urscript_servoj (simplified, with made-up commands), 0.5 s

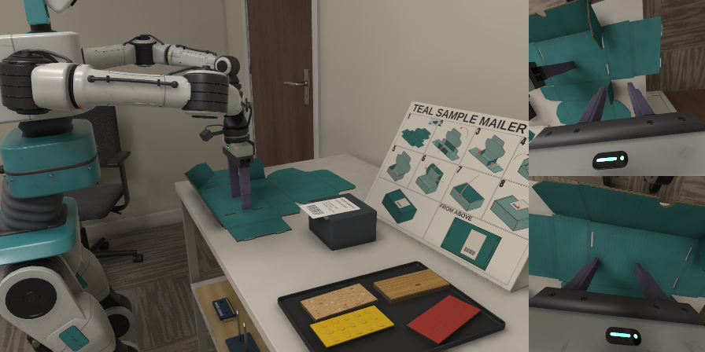R joints 83 18 -101 84 85 -76 67, 481 -62 15, 0 0 -100, 2 100 0, 84. L joints 95 29 -104 77 103 -72 44, 548 134 98, 1 -16 -99, 2 99 -16, 50. Torso joints 361. Base. Camera 146 -1130 462, 34 88 -33, 93 -37 -5
right: servoj([1.4516, 0.3219, -1.7660, 1.4576, 1.4837, -1.3274, 1.1758])
right: rq_move(88)
left: servoj([1.6551, 0.5111, -1.8195, 1.3459, 1.7972, -1.2629, 0.7652])
left: rq_move(155)
set_torso([0.361])
set_base([0.000, 0.000, 0.0000])

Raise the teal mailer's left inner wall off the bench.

right: servoj([1.4296, 0.3196, -1.7770, 1.4414, 1.4751, -1.3063, 1.1572])
right: rq_move(87)
left: servoj([1.6278, 0.7875, -1.8842, 1.6397, 1.6576, -1.2243, 0.8006])
set_torso([0.360])
